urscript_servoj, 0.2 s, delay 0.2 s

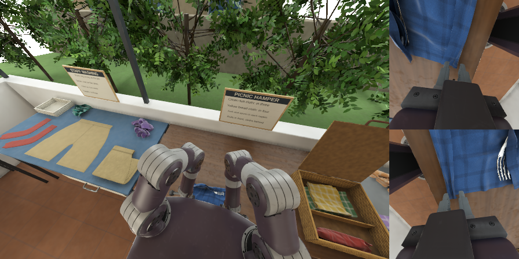R joints -27 48 67 90 1 -26 -61, 205 -118 37, 0 -1 -100, 100 -5 0, 24. L joints -24 38 83 77 -1 -18 -67, 214 119 34, 0 -1 -100, -100 4 0, 24. Torso joints 889. Base. Head 15 48. Camera 18 20 963, 64 17 -74, 26 -97 0
servoj([-0.4666, 0.8373, 1.1745, 1.5787, 0.0171, -0.4504, -1.0683]) # right
rq_move(190) # right
servoj([-0.4219, 0.6560, 1.4551, 1.3371, -0.0176, -0.3134, -1.1771]) # left
rq_move(189) # left
set_torso([0.889])
set_base([0.000, 0.000, 0.0000])
set_head([0.2618, 0.8388])

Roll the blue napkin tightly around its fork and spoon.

servoj([-0.4532, 0.7524, 1.1617, 1.6533, 0.0180, -0.4265, -1.0825]) # right
servoj([-0.4079, 0.5612, 1.4446, 1.4200, -0.0196, -0.2890, -1.1892]) # left
